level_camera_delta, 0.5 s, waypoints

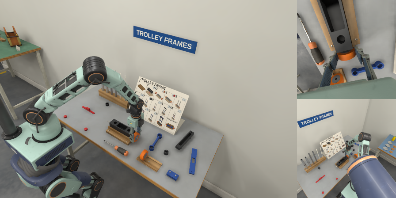R -32 923 827, 1 100 0, 55 0 83, 62. Base. Camera 974, 3 60 80, 100 -6 0

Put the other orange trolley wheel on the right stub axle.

R500500500501500501518
